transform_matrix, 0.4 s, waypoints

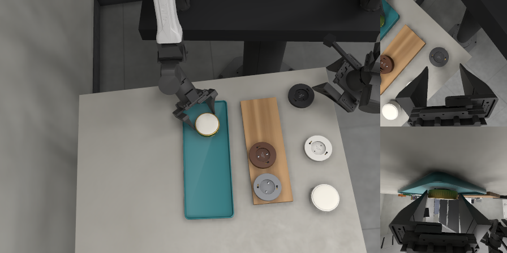R 456 -205 22, 58 56 -59, -68 73 2, 75. L 359 133 121, -19 -37 -91, -84 54 -4, 75. Camera 879 -98 1129, -33 -12 -93, -8 99 -10
right matrix: -0.445 -0.682 0.581 0.456 -0.392 0.732 0.558 -0.205 -0.805 0.021 -0.593 0.022; gripper: 0.075
left matrix: -0.505 -0.842 -0.191 0.359 -0.757 0.538 -0.371 0.133 0.415 -0.042 -0.909 0.121; gripper: 0.075

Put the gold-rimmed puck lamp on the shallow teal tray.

right matrix: -0.441 -0.681 0.585 0.447 -0.393 0.733 0.556 -0.215 -0.807 0.016 -0.590 0.045
left matrix: -0.501 -0.845 -0.190 0.360 -0.756 0.534 -0.379 0.133 0.422 -0.046 -0.906 0.122
